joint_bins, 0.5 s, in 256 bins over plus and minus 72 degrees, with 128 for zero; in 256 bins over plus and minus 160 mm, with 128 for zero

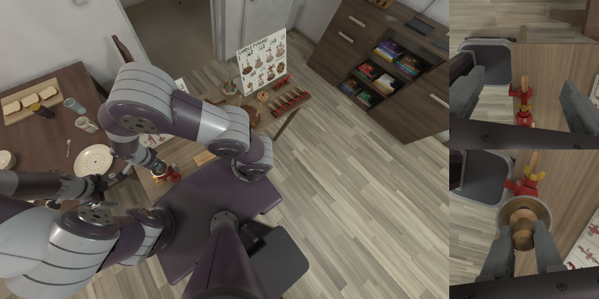R joints -53 32 10 107 -1 30 114, 293 122 278, 1 0 -100, 87 49 1, 27. L joints 29 3 36 120 0 21 -129, 292 321 281, 0 0 -100, 99 -17 0, 94. Torso joints 842. Base. Camera -12 -29 912, 30 -20 -93, -56 -83 0

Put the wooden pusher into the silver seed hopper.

128 130 129 127 128 125 128 45 128 128 128 128 128 128 128 255 128 128 128 128
